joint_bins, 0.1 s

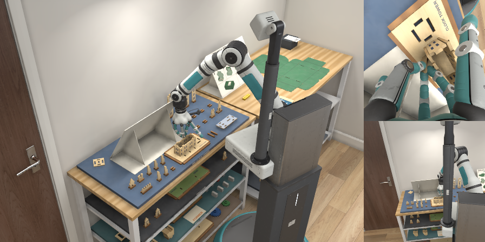R joints -33 32 108 3 47 -79, 453 271 84, -13 -4 -99, -33 94 1, 3, tips 0 -8 146, 98 -32 141, 6 9 146, -6 8 146, -91 -30 145. Torso joints 697. Base. Camera -1073 1237 1461, 69 -43 -58, -54 -84 -1

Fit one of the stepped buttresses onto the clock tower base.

128 128 128 128 128 128 8 128 128 128 128 128 128 128 129 128 127 128 128 128 128 128 128 128 128 128
